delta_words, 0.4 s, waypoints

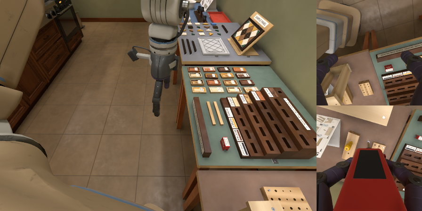R 362 254 34, 0 100 0, -24 0 97, 34, tips 0 -27 145, 0 24 146. L 11 317 317, 0 100 -1, 26 1 97, 100, tips 0 59 146, 0 -58 146. Base. Camera 739, 0 74 67, 100 0 0

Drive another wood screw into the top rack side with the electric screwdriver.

R up 1 tipaway 0 close 15t500539481i500448466 L away 1 tipaway 0 close 1t500500500i500500500 B469511445
